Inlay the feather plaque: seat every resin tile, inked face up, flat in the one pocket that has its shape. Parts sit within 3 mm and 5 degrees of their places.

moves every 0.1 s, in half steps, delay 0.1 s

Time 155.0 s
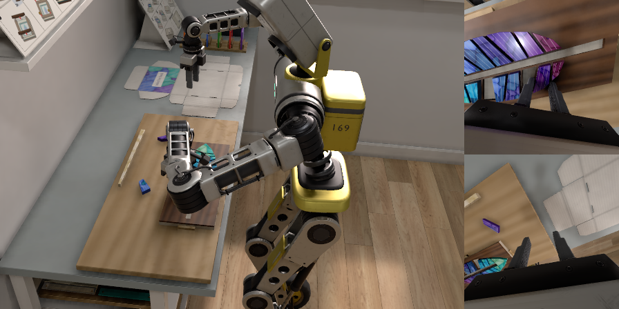C537 R471736667500600500535500594045e539677691 L467765555499600500444500417029e479704484

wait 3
L500488500
L497476501500498500500
L489470503500486500500
L478472505500470500500
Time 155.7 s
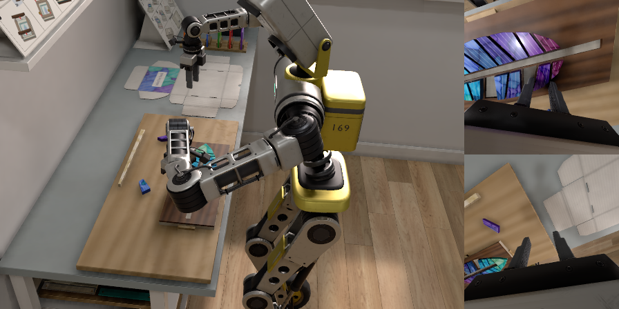C537 R471736667500600500535500594045e539677691 L467762555499600500446500416029e479703484

L461478509500448500500
L445484513500430500528
L434490515500414500500
L428496517500406500500
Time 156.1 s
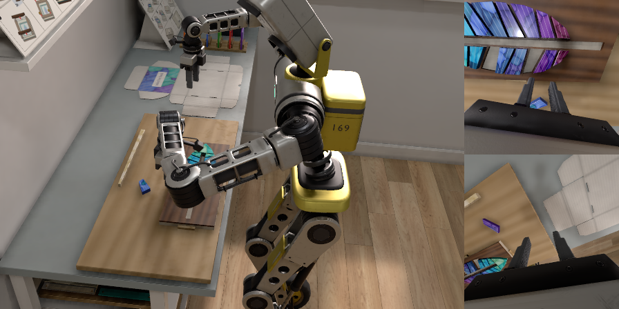C537 R471736667500600500535500594045e539677691 L457758557500600500485500401044e477702489

L430504518500408500500
L437510515500414500500
L448514512499430502500
L461518509501448503500
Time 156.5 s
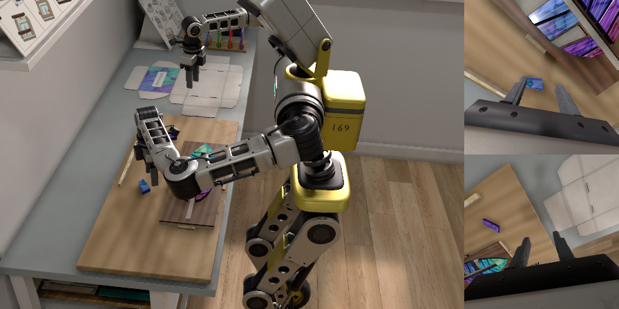C537 R470736667500600500535500594045e539677691 L443759560501600500549499413057e476703497

L475518506501466503500
L485518502500480500500
L493516503500492500500
L499514502
